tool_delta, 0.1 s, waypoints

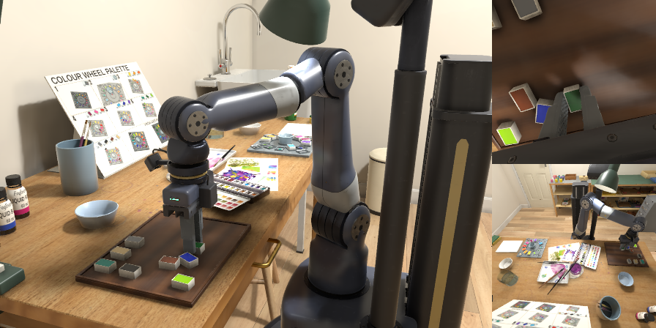R -97 377 688, 1 100 0, 31 -1 95, 19. Base. Camera 402, 0 32 95, 100 1 0

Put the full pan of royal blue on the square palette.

R500500499500500501491 B500500500
